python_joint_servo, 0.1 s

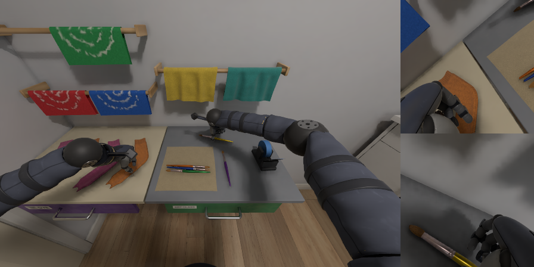R joints 90 11 -107 60 -119 65 -100, 718 -82 821, 0 0 -100, 95 -33 0, 13, tips 18 27 106, 18 67 108, 6 43 74, -10 40 66, -21 39 60. L joints 45 68 -43 132 50 -81 55, 467 271 878, 0 0 -100, -100 0 0, 7, tips 15 -31 124, 15 -63 126, 6 -43 74, -10 -40 66, -21 -39 59. Torso joints 593. Base. Head 0 39. Camera 136 0 1316, 78 0 -63, 0 -100 0
right.servo_j([1.575, 0.200, -1.860, 1.051, -2.077, 1.131, -1.749])
right.gripper.move(0.013)
right.move_thumb(0.018, 0.027, 0.106)
right.move_index(0.018, 0.067, 0.108)
right.move_middle(0.006, 0.043, 0.074)
right.move_ring(-0.010, 0.040, 0.066)
right.move_little(-0.021, 0.039, 0.060)
left.servo_j([0.782, 1.187, -0.757, 2.298, 0.878, -1.419, 0.955])
left.gripper.move(0.007)
left.move_thumb(0.015, -0.031, 0.124)
left.move_index(0.015, -0.063, 0.126)
left.move_middle(0.006, -0.043, 0.074)
left.move_ring(-0.010, -0.040, 0.066)
left.move_little(-0.021, -0.039, 0.059)
torso.move(0.593)
base.move(0.000, 0.000, 0.000)
head.move(-0.001, 0.681)

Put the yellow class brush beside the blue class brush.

right.servo_j([1.573, 0.200, -1.861, 1.047, -2.082, 1.127, -1.747])
left.move_ring(-0.010, -0.040, 0.065)
left.move_little(-0.021, -0.039, 0.060)
